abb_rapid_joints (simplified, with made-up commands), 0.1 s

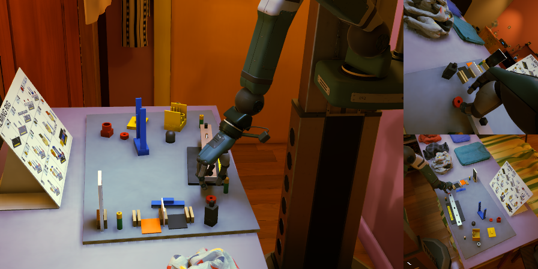R joints 65 45 120 -22 0, 285 -453 72, 0 0 -100, 42 -91 0, 14, tips 16 26 123, 16 66 124, 6 43 73. Torso joints 715. Base. Camera 1562 -646 885, -88 11 -46, 11 99 4
MoveAbsJ [65.3,44.7,120.3,-21.9,-0.2], v10, fine, tool0;
g_MoveTo 14.0;
Set_thumb [15.6,25.9,123.3];
Set_index [15.8,66.5,124.0];
Set_middle [6.0,43.5,72.6];
Set_torso [714.8];
Set_base [0.0,0.0,0.0];

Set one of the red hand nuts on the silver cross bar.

MoveAbsJ [65.0,47.2,119.4,-23.5,0.1], v150, fine, tool0;
g_MoveTo 25.6;
Set_thumb [15.4,18.5,124.6];
Set_index [15.3,74.8,125.7];
Set_middle [6.0,43.2,74.2];
Set_base [-0.1,0.0,0.0];
